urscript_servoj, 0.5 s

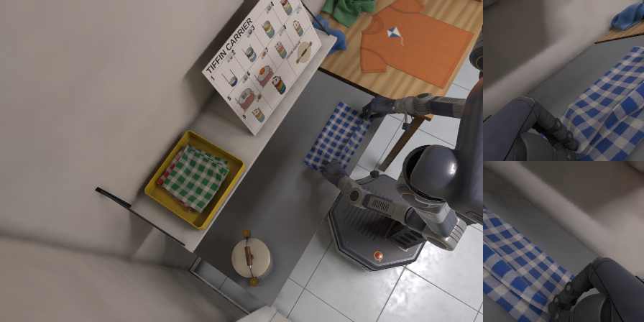R joints -4 -29 13 75 113 -26 -118, 308 -197 32, 31 16 -94, 92 20 34, 0, tips 17 41 125, 25 46 124, 8 52 125, -10 43 56, -22 42 51. L joints 5 -26 -7 74 108 -20 -116, 320 85 31, 27 -24 -93, -89 29 -34, 0, tips 14 -40 125, 24 -51 126, 6 -52 126, -10 -43 56, -22 -41 51. Torso joints 811. Base. Camera 205 588 1484, 29 -21 -93, -82 -56 -13
servoj([-0.0733, -0.5109, 0.2240, 1.3055, 1.9727, -0.4479, -2.0568]) # right
rq_move(255) # right
set_thumb([0.017, 0.041, 0.125]) # right
set_index([0.025, 0.046, 0.124]) # right
set_middle([0.008, 0.052, 0.125]) # right
set_ring([-0.010, 0.043, 0.056]) # right
set_little([-0.022, 0.042, 0.051]) # right
servoj([0.0791, -0.4503, -0.1229, 1.2835, 1.8797, -0.3407, -2.0177]) # left
rq_move(255) # left
set_thumb([0.014, -0.040, 0.125]) # left
set_index([0.024, -0.051, 0.126]) # left
set_middle([0.006, -0.052, 0.126]) # left
set_ring([-0.010, -0.043, 0.056]) # left
set_little([-0.022, -0.041, 0.051]) # left
set_torso([0.811])
set_base([0.000, 0.000, 0.0000])

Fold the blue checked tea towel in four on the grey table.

servoj([-0.0365, -0.5097, 0.2149, 1.2739, 1.9933, -0.4773, -2.1075]) # right
set_thumb([0.017, 0.064, 0.115]) # right
set_index([0.020, 0.037, 0.120]) # right
set_middle([0.006, 0.041, 0.119]) # right
set_ring([-0.011, 0.043, 0.056]) # right
servoj([0.1502, -0.4586, -0.1426, 1.2496, 1.9303, -0.3819, -2.1170]) # left
set_thumb([0.017, -0.066, 0.115]) # left
set_index([0.020, -0.039, 0.121]) # left
set_middle([0.005, -0.039, 0.119]) # left
set_ring([-0.010, -0.042, 0.056]) # left
set_little([-0.021, -0.041, 0.051]) # left
set_base([0.000, 0.000, -0.0001])
